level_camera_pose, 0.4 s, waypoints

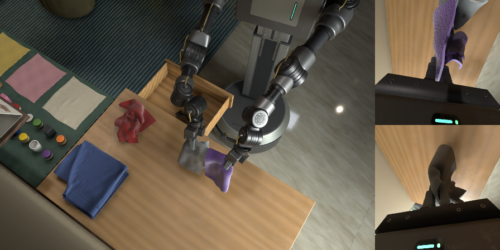R -13 1452 640, -6 90 -43, 41 41 81, 11. L 133 1449 544, -37 90 -23, 57 42 71, 9. Base. Camera 2482, -2 89 46, 100 3 0
R497863410494590457541541581011 L533862386463590477557542571009 B500500500

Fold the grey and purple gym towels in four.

R497863410494590458541541582006 L533862386463590477557541571005
